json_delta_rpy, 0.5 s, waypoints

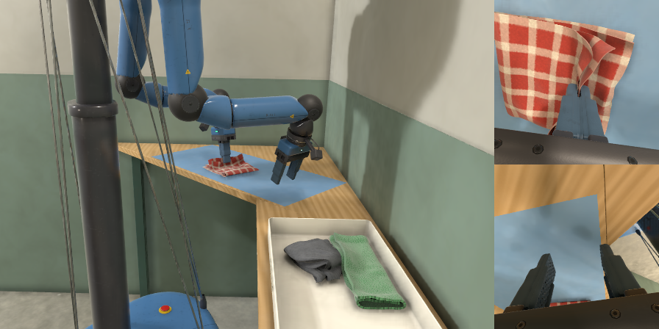R 377 -196 872, -11 33 -94, -95 -32 0, 57. L 340 178 829, 5 -18 -98, -19 96 -19, 2. Base. Camera -195 -1195 1241, 40 87 -28, 91 -41 2

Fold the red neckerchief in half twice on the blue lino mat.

{"right": {"position": {"x": 0.2, "y": 0.1, "z": 0.1}}, "left": {"position": {"x": 0.3, "y": 0.0, "z": 0.3}, "grip": 0.48}, "base": {"forward": -0.1, "left": 0.0, "turn_left": 0.0}}
